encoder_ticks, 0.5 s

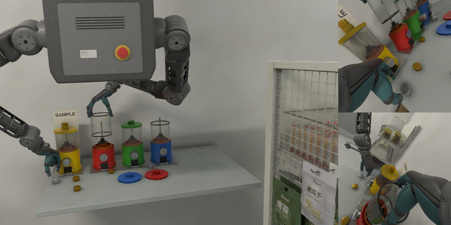R joints 40 11 -51 87 56 -71 -29, 496 82 283, -1 1 -100, 18 98 1, 96, tips 15 -13 123, 21 104 125, 4 103 126, -13 99 122. L joints 19 68 -80 105 -11 -22 75, 336 299 55, -1 0 -100, -91 42 1, 29, tips 16 -16 124, 15 -77 126, 6 -43 74, -10 -40 66. Torso joints 576. Base. Camera -1067 -79 572, 97 -12 -19, -13 -99 -3
2504,2168,1463,3032,2685,1236,1718,96,15,-13,123,21,104,125,4,103,126,-13,99,122,2268,2825,1137,3239,1919,1803,2906,29,16,-16,124,15,-77,126,6,-43,74,-10,-40,66,576,0,0,2048

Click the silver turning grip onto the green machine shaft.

2473,2164,1451,2984,2676,1293,1671,86,15,6,127,21,94,128,5,95,126,-13,98,122,2267,2824,1138,3238,1917,1804,2908,29,15,-16,124,15,-77,126,6,-44,74,-10,-40,65,576,0,0,2048
